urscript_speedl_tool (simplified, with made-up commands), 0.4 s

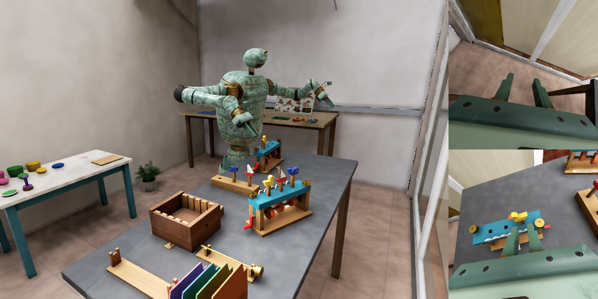R 141 323 1234, 57 70 -43, -60 0 -80, 19. L 745 281 1779, 63 71 -31, -43 -2 -90, 40. Base. Camera 503, -1 31 95, 100 4 0

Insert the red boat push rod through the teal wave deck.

right: speedl(in_tool([0.075, 0.115, -0.008, -0.50, 0.01, 0.46]), a=5)
right: rq_move(204)
left: speedl(in_tool([0.000, 0.000, 0.000, 0.00, 0.00, 0.00]), a=5)
left: rq_move(161)
set_base([0.000, 0.000, 0.000])
